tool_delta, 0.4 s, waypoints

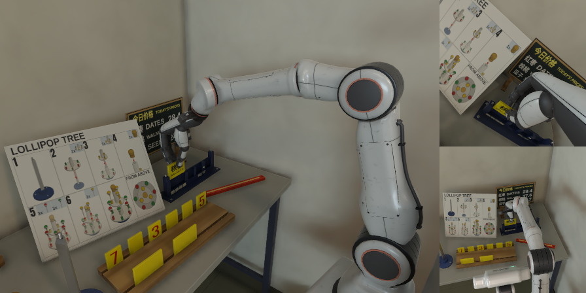R -145 446 862, -1 100 0, -82 0 57, 1, tips 21 56 176, 33 79 178, 8 79 177, -14 60 80, -31 59 73. Base. Camera 562, 0 41 91, 100 -1 0

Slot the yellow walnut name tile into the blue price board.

R502500510500500500499t502513496i499493497m500494497r500500500l501500501 B500500500
